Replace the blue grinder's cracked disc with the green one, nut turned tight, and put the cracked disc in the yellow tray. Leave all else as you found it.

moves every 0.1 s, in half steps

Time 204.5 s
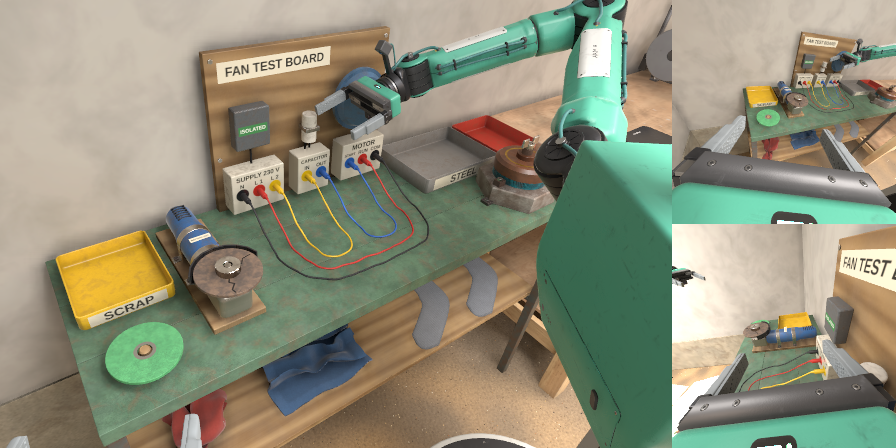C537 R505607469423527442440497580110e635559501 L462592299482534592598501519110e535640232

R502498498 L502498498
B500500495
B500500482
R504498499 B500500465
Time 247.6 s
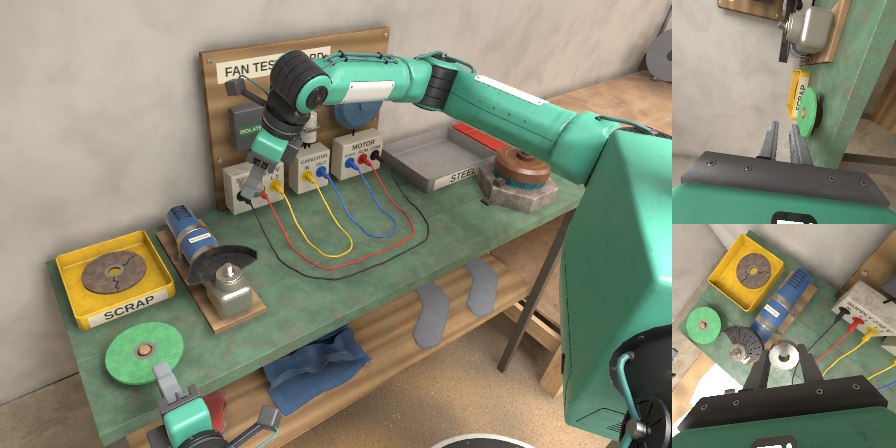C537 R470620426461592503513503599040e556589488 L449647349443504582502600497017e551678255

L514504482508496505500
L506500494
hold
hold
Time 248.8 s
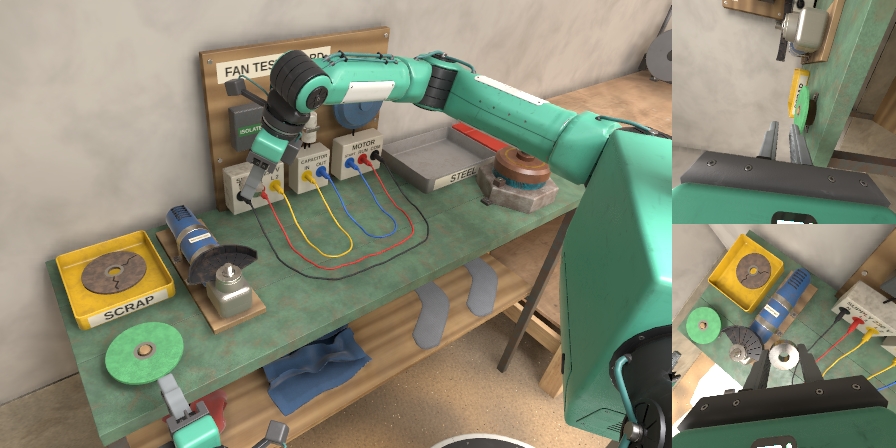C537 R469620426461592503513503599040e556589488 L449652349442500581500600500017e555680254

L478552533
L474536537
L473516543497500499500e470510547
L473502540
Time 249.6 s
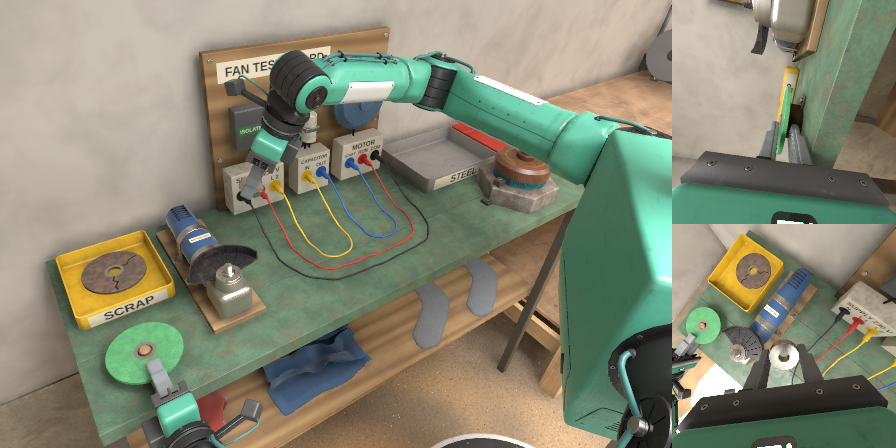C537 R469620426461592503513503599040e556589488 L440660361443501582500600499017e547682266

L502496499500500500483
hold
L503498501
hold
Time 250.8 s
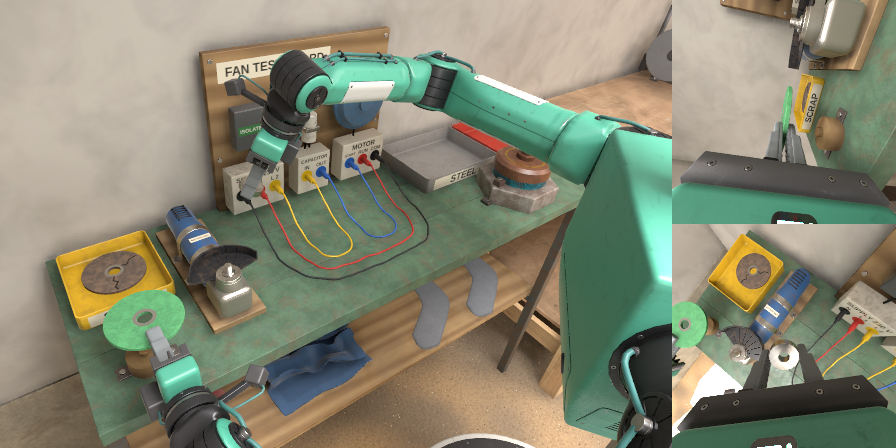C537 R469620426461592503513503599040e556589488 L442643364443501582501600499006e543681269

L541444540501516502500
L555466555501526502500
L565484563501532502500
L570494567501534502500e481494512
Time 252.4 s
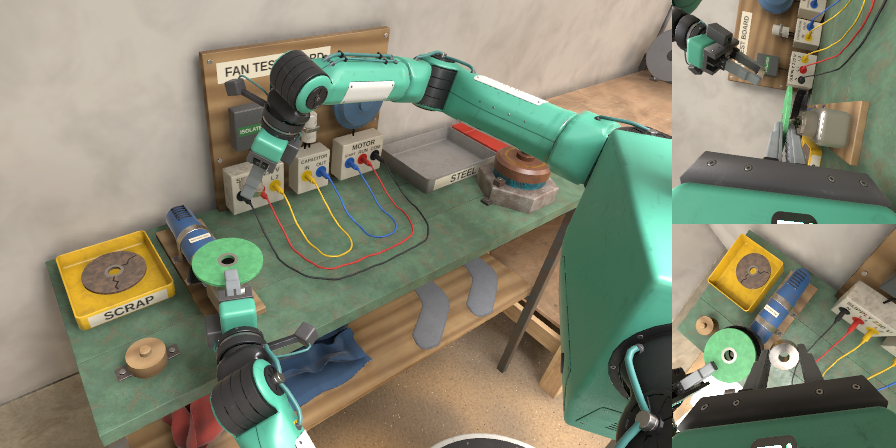C537 R469620426461592503513503599040e556589488 L466636389473500596500600500006e537679275

L500506500
L500516500
L500520500502500499500
L503518501
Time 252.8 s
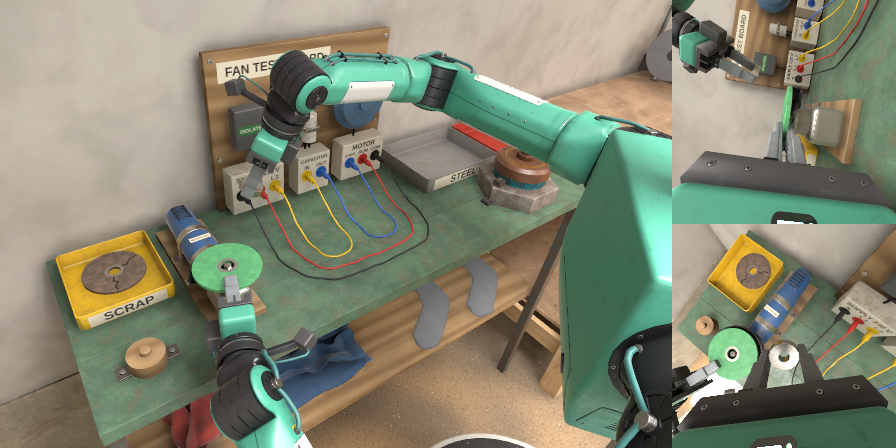C537 R469620426461592503513503599040e556589488 L466640389473500596500600500006e538680275

L503516501
L503514501
L502508499
L502502499500500500512
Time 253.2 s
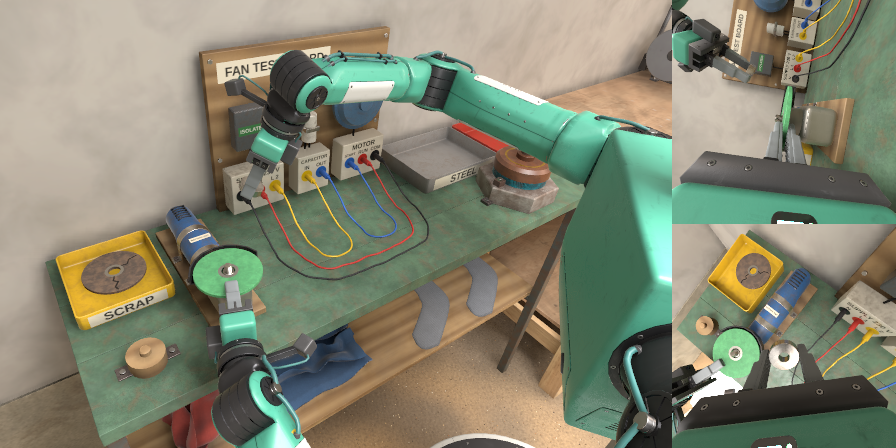C537 R469620426461592503513503599040e556589488 L466643389473500596500600500006e539681274

hold
hold
hold
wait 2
R500504481499500494500 L508498483
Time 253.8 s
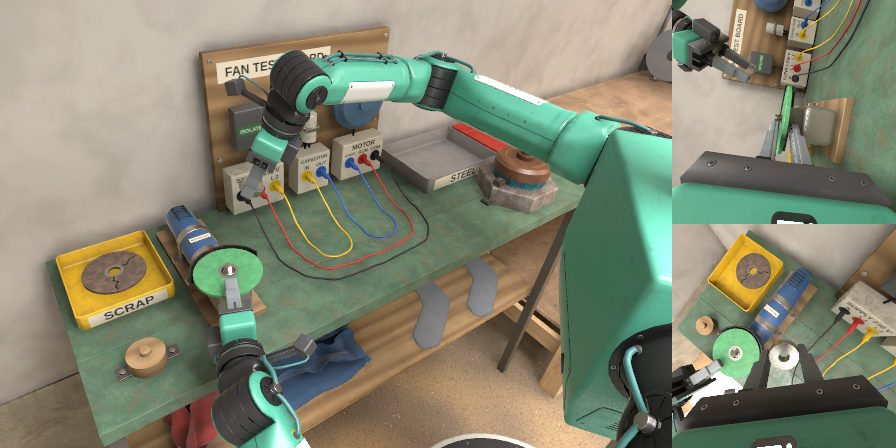C537 R469620426461592503513503599040e556589488 L466643389473500596500600500018e539681274

R495510458499500487500 L513498464
R488518432500500477500e443492439 L516494446e522500463
R484524418498500471500e430492418 L518486437
R483528409498500466500 L520470433
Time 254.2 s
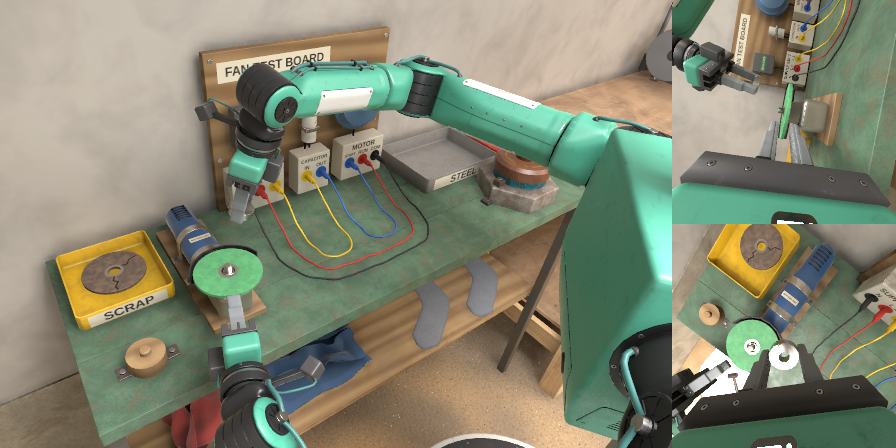C537 R467624414476597502513502599040e546588476 L469642379473500596500600500018e544680266

R485528408498500466500 L521452435
R488530420496500472500 L520444441
R490530438498500478500 L517446447
R496532467 L513456461
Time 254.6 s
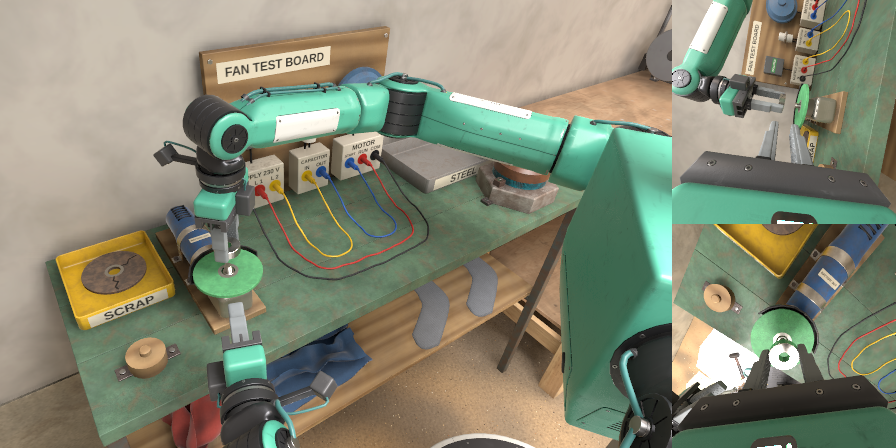C537 R464632396500600500513500599040e535590458 L472630364473500596500600500018e545675255

R500530488 L510470475
R504520502498500501500 L508484490
hold
hold
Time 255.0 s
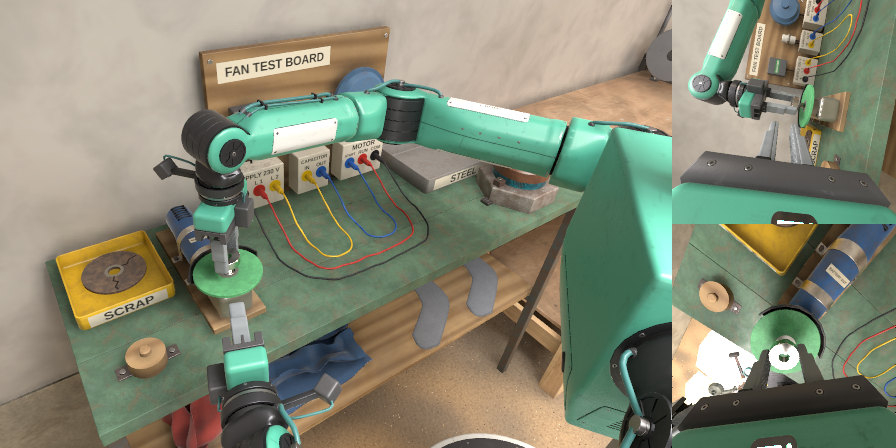C537 R464636396499600500514500599040e534593456 L473628362473500596500600500018e545673252

hold
R501504502502500499500
R501514506
R501518506
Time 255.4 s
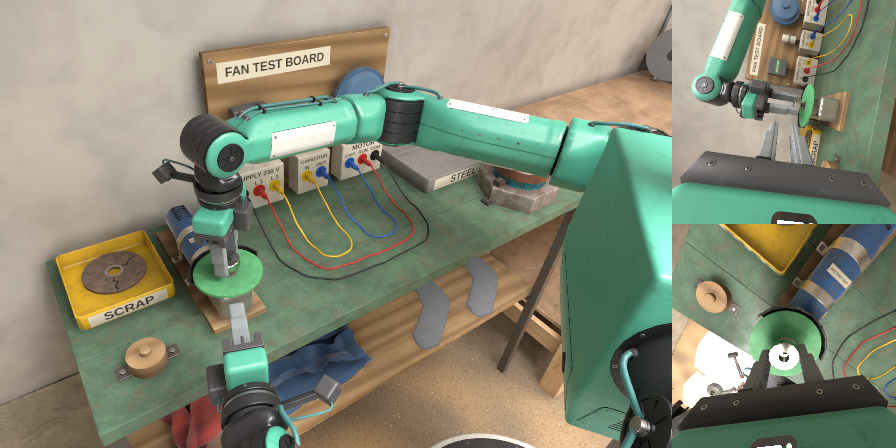C537 R463638396500600501513499599040e534594456 L473628362473500596500600500018e545673252

R502516503
R503508501
R503502501500508500500
R502498499500550500500e497496495
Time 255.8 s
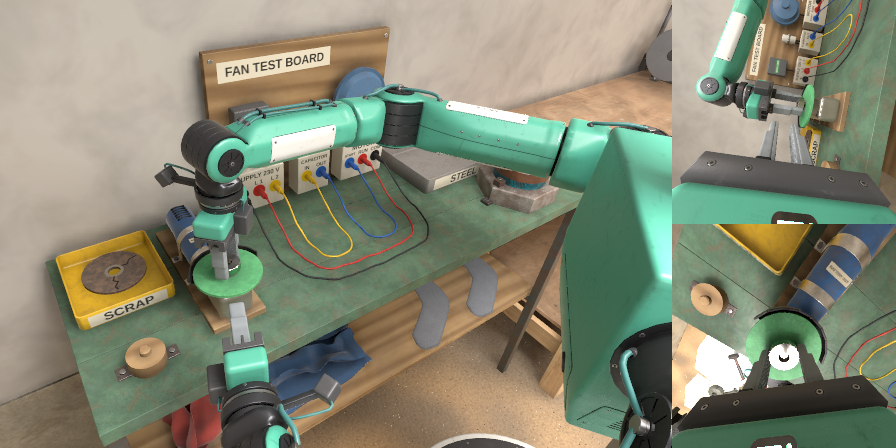C537 R463640396500600501520499598039e534595456 L473628362473500596500600500018e545673252

R502498499500596500500
R502498499498618501500
R502498499498622501500e498506497
R502498499498624501500
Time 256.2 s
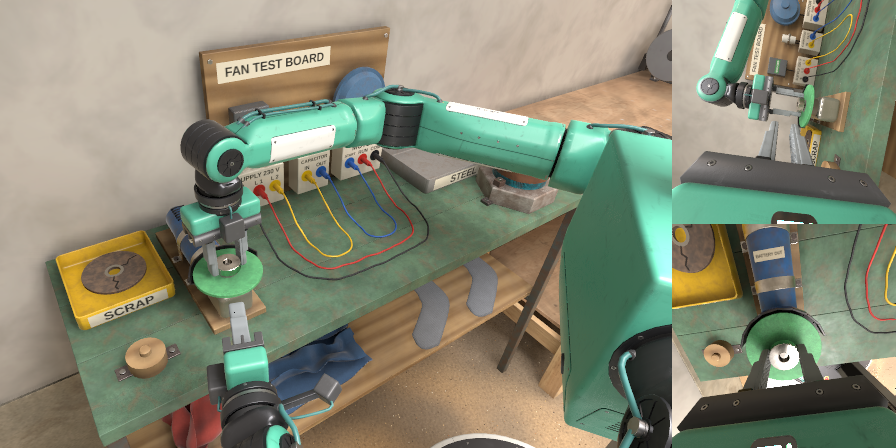C537 R464640396501600501586499550039e534595456 L473628362473500596500600500018e545674252

R502498499499624503500
R501498497501624502500e501504497
R501498497499624503500
R501498497499624503500
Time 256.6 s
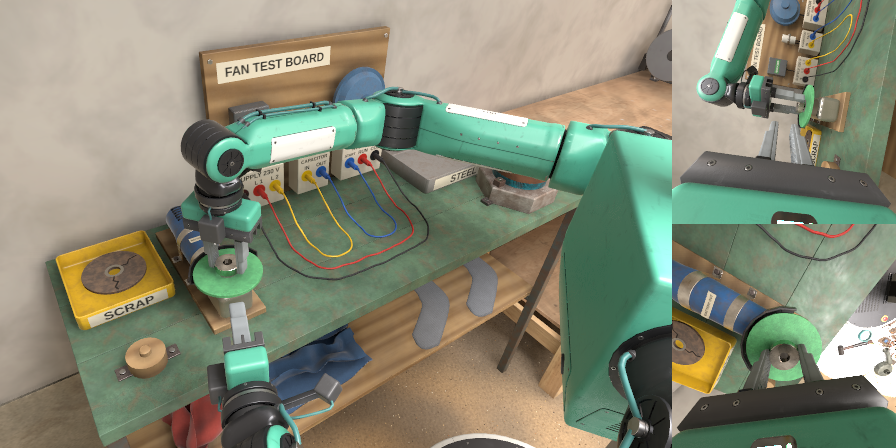C537 R464640397501600500597499474039e534596456 L473628362473500596500600500018e545674252

R501498497499622503500e498506497
R499498498501622502500
R499498498501624502500e501502497
R499498498502624503500
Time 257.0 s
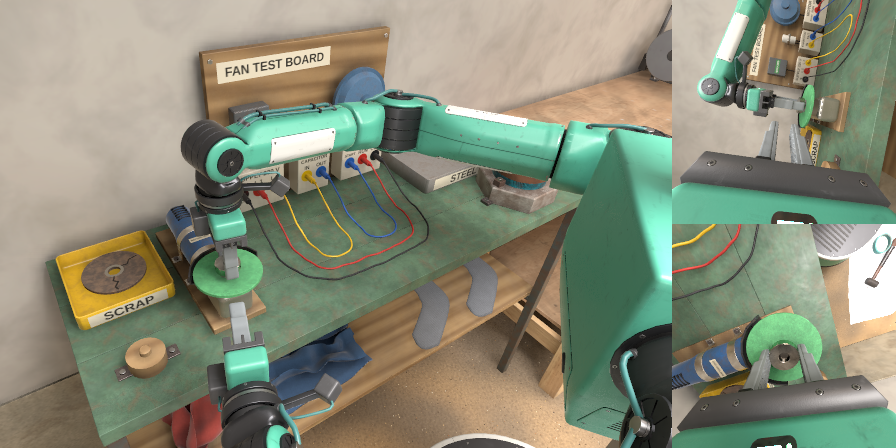C537 R464640396502600500530499405039e534598456 L473628362473500596500600500018e545674252

R499498498502624503500
R499498498501624502500e497504495
R499498498501624502500
R500498500501624502500 L502498499
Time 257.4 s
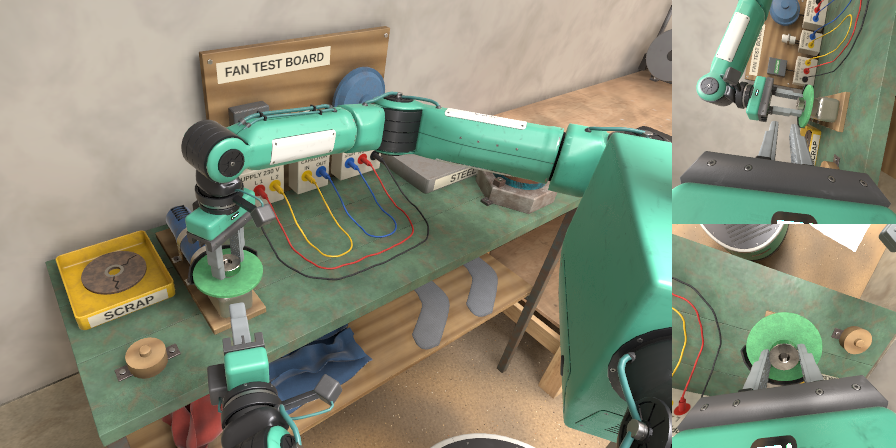C537 R464640396501600500444500417039e534599456 L473628362473500596500600500018e544675252

R500498500501622502500
R500498500503622501500e497504492
R500498500503624501500
R500498500501624502500
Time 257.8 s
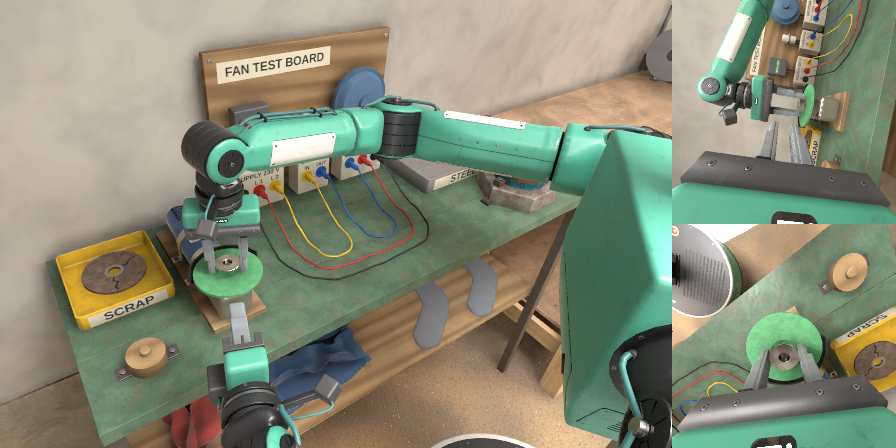C537 R464640396501600500400501492039e534600455 L473628362473500596500600500018e545674252

R500498500501616502500e499510494
R501498502500574500500
hold
R501498502501506502500
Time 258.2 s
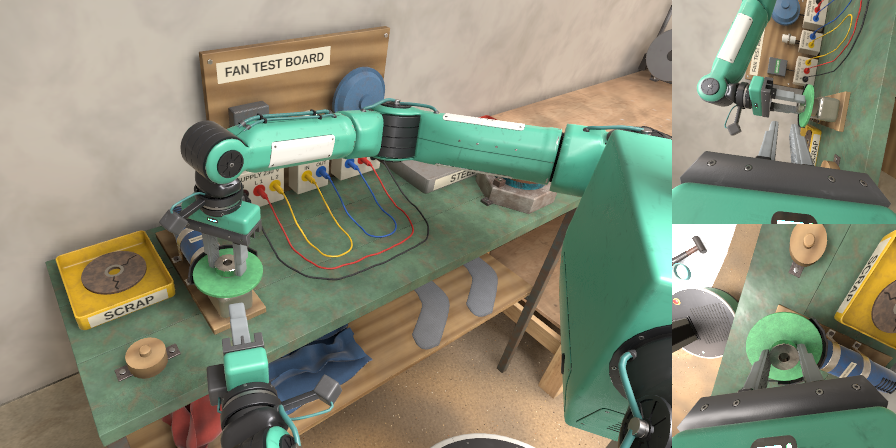C537 R464640396501600500406501535039e534602455 L473628362473500596500600500018e545674252

hold
hold
R501498502500500500513
hold
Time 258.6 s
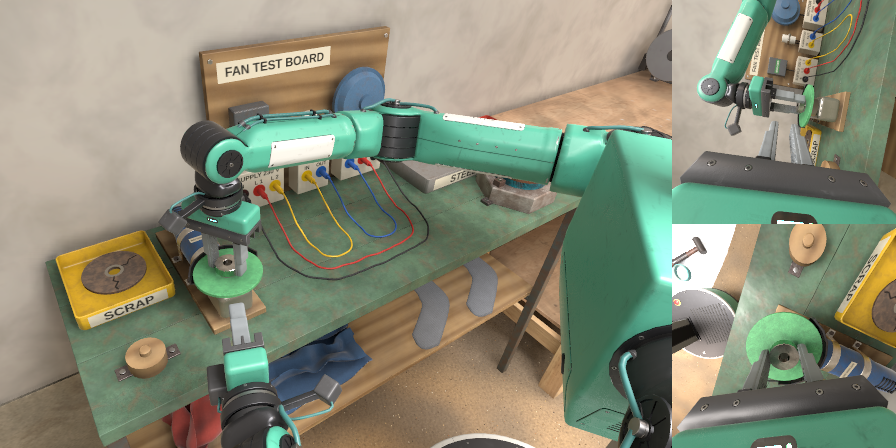C537 R463640396501600500406501535051e534602454 L473628362473500596500600500018e545674252

hold
hold
R504498502501492502500
R503498501500452500500
